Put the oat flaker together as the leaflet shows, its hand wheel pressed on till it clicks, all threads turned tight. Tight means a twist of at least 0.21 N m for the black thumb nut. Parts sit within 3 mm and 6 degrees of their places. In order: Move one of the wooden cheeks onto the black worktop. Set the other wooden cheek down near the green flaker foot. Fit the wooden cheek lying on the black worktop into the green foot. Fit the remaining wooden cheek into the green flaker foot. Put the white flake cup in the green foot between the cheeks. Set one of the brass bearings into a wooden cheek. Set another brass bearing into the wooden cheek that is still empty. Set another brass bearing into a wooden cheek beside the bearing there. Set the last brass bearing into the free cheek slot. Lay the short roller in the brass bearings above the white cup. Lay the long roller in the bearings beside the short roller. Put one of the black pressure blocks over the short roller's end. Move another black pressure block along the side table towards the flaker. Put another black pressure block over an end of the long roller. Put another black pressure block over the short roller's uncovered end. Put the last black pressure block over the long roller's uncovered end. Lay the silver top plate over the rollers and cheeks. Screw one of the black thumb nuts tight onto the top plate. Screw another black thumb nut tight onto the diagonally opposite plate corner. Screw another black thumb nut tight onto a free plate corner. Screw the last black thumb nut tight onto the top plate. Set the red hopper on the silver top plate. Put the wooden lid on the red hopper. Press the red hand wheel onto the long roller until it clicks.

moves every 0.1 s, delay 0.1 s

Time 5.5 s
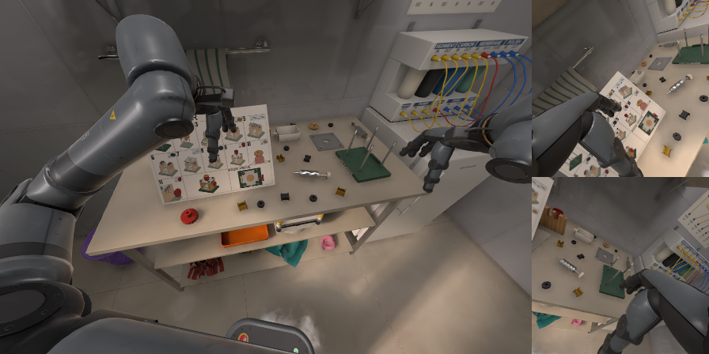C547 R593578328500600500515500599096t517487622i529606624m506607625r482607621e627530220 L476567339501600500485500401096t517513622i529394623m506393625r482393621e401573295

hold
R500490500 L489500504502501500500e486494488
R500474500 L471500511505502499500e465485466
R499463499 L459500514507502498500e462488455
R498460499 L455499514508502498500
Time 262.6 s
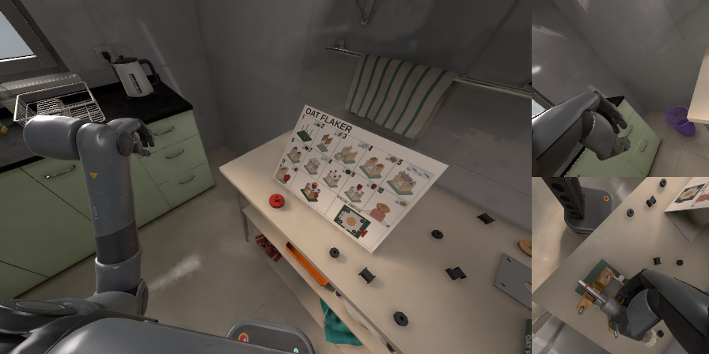C547 R649594236558564450459576550023t516527623i525567625m506567624r486543556e608564169 L416584355496594534511534407014t516469623i525438624m506438624r487460566e426620265

R498521501e496511499
R499517501e497505499
R499511500
R499505500
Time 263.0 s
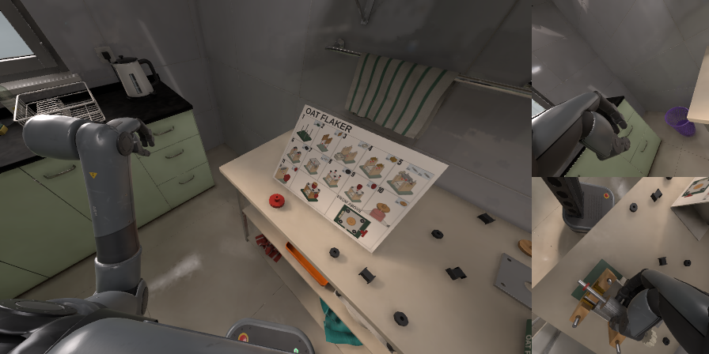C547 R649601236558564450459576550023t516527623i525567625m506567624r486543556e606567168 L416584355496594534511534407014t516469623i525438624m506438624r487460566e426620265

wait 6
R499498500
hold
hold
hold
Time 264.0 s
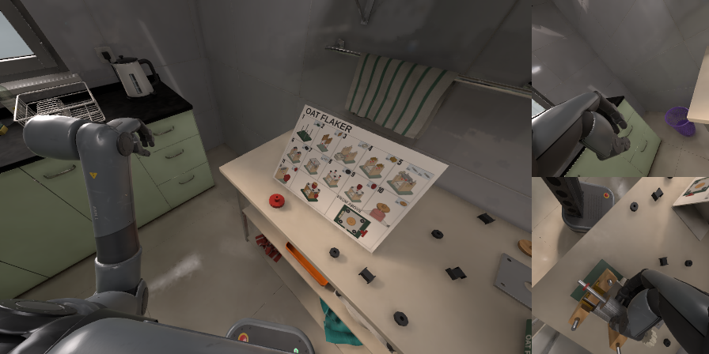C547 R649601236558564450459576550023t516527623i525567625m506567624r486543556e606567168 L416584355496594534511534407014t516469623i525438624m506438624r487460566e426620265

R499502500501500498500e497505499
R499505501502500497500e495511499
R499508501e495512499
R500510501e497510500
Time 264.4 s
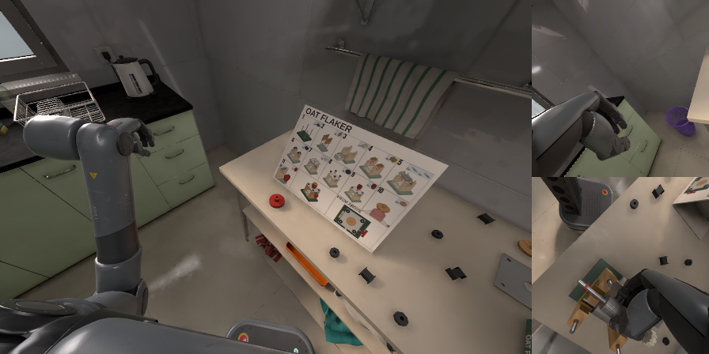C547 R649604236560563451461576551023t516527623i525567625m506567624r486543556e604570168 L416584355496594534511534407014t516469623i525438624m506438624r487460566e426620265

R500511501e498506500
R500509501
R497504499
R495501496
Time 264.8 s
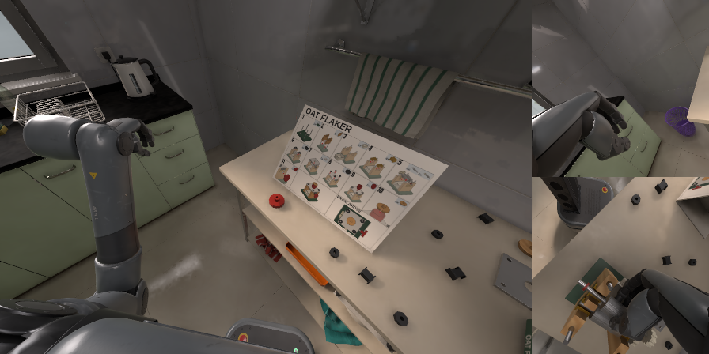C547 R649608236560563451461576551023t516527623i525567625m506567624r486543556e604572168 L416584355496594534511534407014t516469623i525438624m506438624r487460566e426620265

R497501498496499505500
R501503501492499509500
R502505502493500507500
R501504502t507535485m500481491
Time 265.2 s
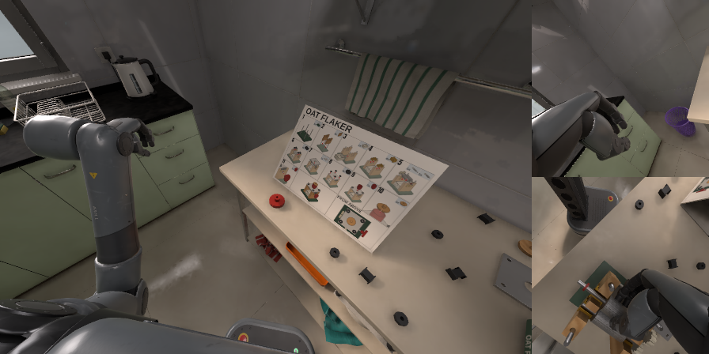C547 R649610236555564447454577545023t516527623i525567625m506567624r486543556e607571170 L416584355496594534511534407014t516469623i525438624m506438624r487460566e425620264

R500503501
R499504500
R500503501
R500502501
